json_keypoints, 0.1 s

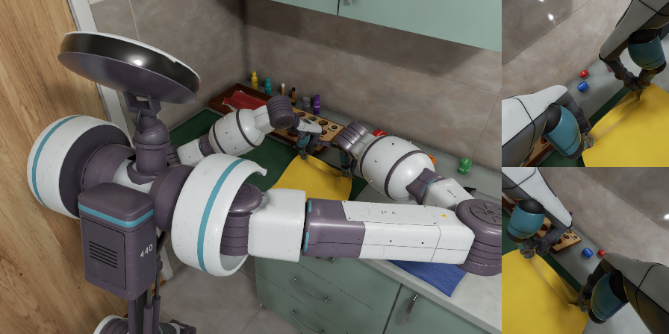R 641 -316 85, 1 0 -100, 100 1 1, 0, tips 19 45 151, 30 55 152, 7 60 152. L 679 -160 84, 2 1 -100, -90 43 -2, 0, tips 22 -38 152, 29 -55 152, 6 -53 151. Base. Camera -394 -490 1004, 66 35 -66, 43 -90 -5
{"right": {"points": [639.8, -315.4, 204.8, 631.2, -315.6, 84.7, 651.2, -315.4, 84.9], "thumb": [19.0, 44.5, 151.1], "index": [29.8, 54.9, 152.2], "middle": [6.9, 60.1, 152.2]}, "left": {"points": [676.3, -160.7, 204.0, 669.8, -155.5, 83.9, 687.8, -164.2, 84.2], "thumb": [21.9, -37.5, 152.0], "index": [29.3, -55.4, 152.4], "middle": [6.3, -52.9, 150.7]}, "base": [0.0, 0.0, 0.000]}

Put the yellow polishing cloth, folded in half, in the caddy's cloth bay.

{"right": {"points": [639.4, -314.6, 206.8, 630.6, -314.8, 86.7, 650.6, -314.6, 86.9], "thumb": [25.5, 73.6, 138.8], "index": [27.7, 37.0, 142.7], "middle": [6.8, 52.3, 148.0]}, "left": {"points": [675.8, -159.6, 206.1, 669.2, -154.4, 86.0, 687.2, -163.1, 86.3], "thumb": [25.0, -70.0, 139.8], "index": [28.1, -36.3, 142.7], "middle": [6.9, -48.7, 148.0]}, "base": [0.0, 0.1, 0.000]}
